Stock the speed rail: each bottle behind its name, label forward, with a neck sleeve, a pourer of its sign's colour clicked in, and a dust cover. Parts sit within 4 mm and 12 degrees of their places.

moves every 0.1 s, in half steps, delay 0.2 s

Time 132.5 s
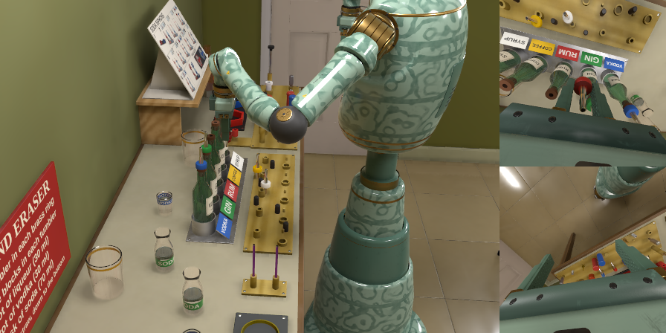C530 R596677793500600501459501409110e646570792 L486689636501600499492499400029e525652579

L463496546e473492548
L481502523
L493500506
hold
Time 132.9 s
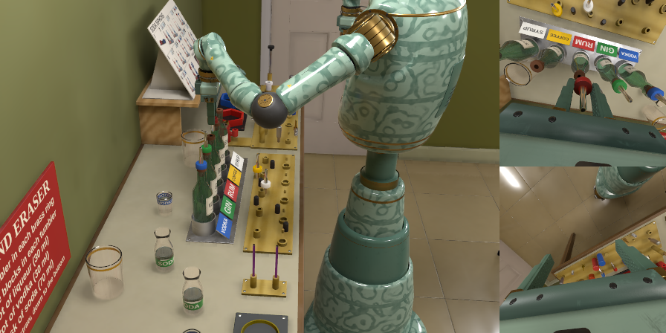C530 R596678793500600500459500409110e646570792 L477685648501600499492499400029e515650593

hold
hold
hold
L501514498
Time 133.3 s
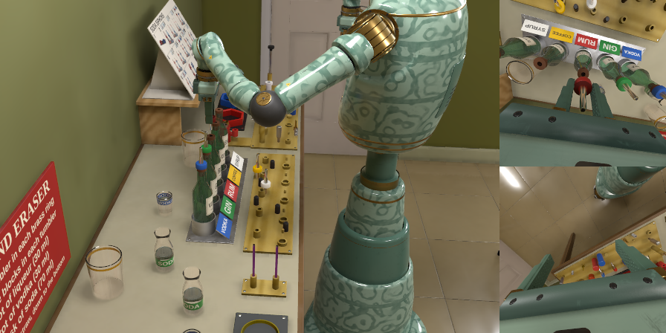C530 R596677793500600500459500409110e646570792 L475685650500600500492500400029e515650593

L501530496
L501536498
L500534500
L502536501
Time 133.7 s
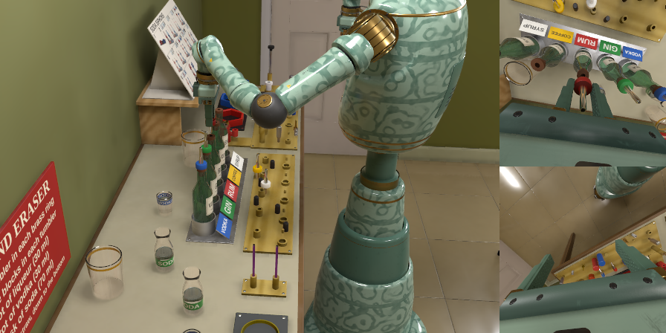C530 R596677793500600500459500409110e646570792 L475689650500600500492500400029e516652594

L502534501
L501530498
L501528498
L503534499e514524508
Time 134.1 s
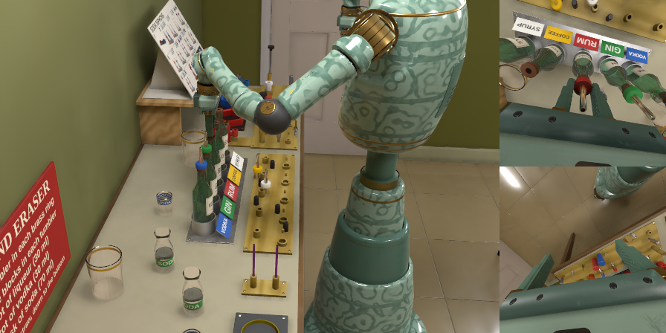C530 R596677793500600500459500409110e646570792 L475696650500600500492500400029e519656595

L503544499
L501544498
hold
hold
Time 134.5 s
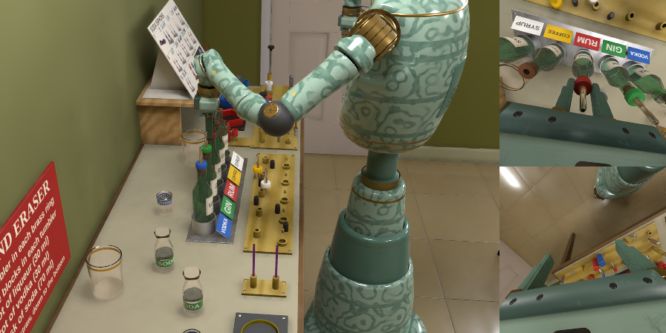C530 R597678793500600500459500409110e646571793 L475697650499600500492500400029e520658596

L501524498
L501508498499500497518
L501504498
hold
